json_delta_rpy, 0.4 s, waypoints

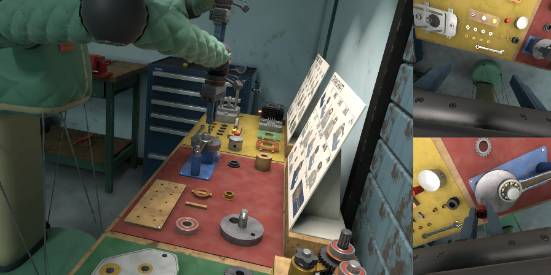R 679 -33 131, 0 -1 -100, -18 -98 1, 18. L 635 226 362, 0 0 -100, 0 -100 0, 110. Base. Camera 847 -1135 475, -15 93 -35, 97 20 11

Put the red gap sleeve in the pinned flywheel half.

{"right": {"position": {"x": 0.4, "y": -1.8, "z": -1.8}, "rotation": {"roll": 0.1, "pitch": 0.0, "yaw": 0.0}, "grip": 0.12}, "left": {"position": {"x": 0.1, "y": -0.2, "z": 0.0}}, "base": {"forward": 0.0, "left": -0.1, "turn_left": 0.0}}
